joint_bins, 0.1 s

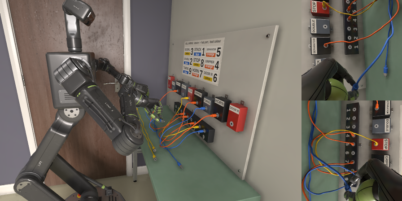R joints 40 30 -68 136 -8 -105 15, 419 -124 157, 47 -55 -70, 80 60 6, 3, tips 14 33 125, 16 57 126, 7 44 65, -10 42 57, -22 41 52. L joints 78 77 -106 136 5 -60 35, 445 320 151, 49 54 -69, -78 63 -6, 2, tips 13 -35 124, 16 -58 126, 7 -45 63, -10 -43 56, -22 -42 51. Torso joints 447. Base. Camera 176 -890 497, 23 93 -29, 97 -24 2

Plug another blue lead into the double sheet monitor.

133 126 132 128 140 132 120 0 129 129 127 129 127 128 128 128 128 128 128 128 128 128 128 134 134 130 128 141 145 110 0 128 128 128 128 128 128 128 128 128 128 128 128 128 128 128 128 128 128 128
